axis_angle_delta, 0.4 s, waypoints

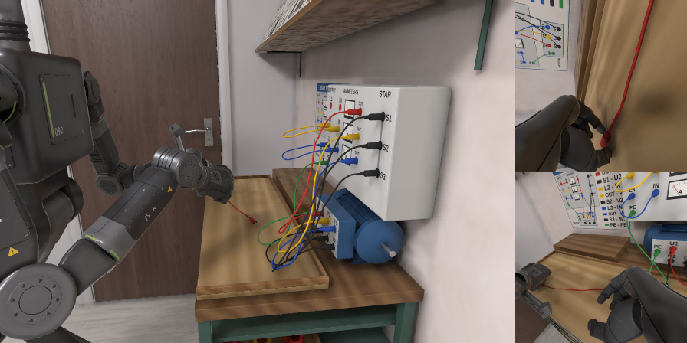R 381 45 137, -19 72 -67, 97 26 0, 14, tips 15 26 124, 15 68 126, 6 44 74, -10 40 66, -22 39 59. L 405 375 24, -6 67 -74, -99 -16 -7, 11, tips 12 -29 124, 15 -65 126, 6 -44 75, -10 -41 66, -21 -39 59. Base. Camera 415 -754 418, 11 96 -28, 99 -11 -1

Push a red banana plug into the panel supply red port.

right position: 0.0 0.0 0.0; gripper: 1.4; thumb: 0.0 0.0 0.0; index: 0.0 0.0 0.0; middle: 0.0 0.0 0.0; ring: 0.0 0.0 0.0; little: 0.0 0.0 0.0
left position: 0.0 0.1 -0.2; rotation: -0.99 0.09 0.11 0.2; gripper: 0.0; thumb: 0.3 -0.9 0.0; index: 0.2 1.1 0.0; middle: 0.0 0.0 0.0; little: 0.0 0.0 0.0
base: 0.0 0.0 0.0
